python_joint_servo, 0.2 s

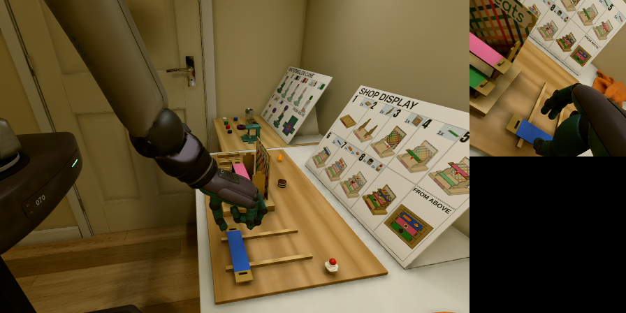R joints 29 38 25 132 14 -27 -28, 457 -15 68, 3 0 -100, 100 -2 3, 37, tips 15 21 125, 24 73 126, 7 73 125, -10 40 66, -22 39 59. Torso joints 670. Base. Camera 388 -365 392, 17 88 -45, 98 -19 0
arm.servo_j([0.499, 0.655, 0.428, 2.311, 0.251, -0.467, -0.486])
arm.gripper.move(0.037)
arm.move_thumb(0.015, 0.021, 0.125)
arm.move_index(0.024, 0.073, 0.126)
arm.move_middle(0.007, 0.073, 0.125)
arm.move_ring(-0.010, 0.040, 0.066)
arm.move_little(-0.022, 0.039, 0.059)
torso.move(0.670)
base.move(0.000, 0.000, 0.000)

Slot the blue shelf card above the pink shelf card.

arm.servo_j([0.539, 0.674, 0.414, 2.292, 0.210, -0.425, -0.494])
arm.move_middle(0.007, 0.073, 0.126)
arm.move_little(-0.021, 0.039, 0.060)
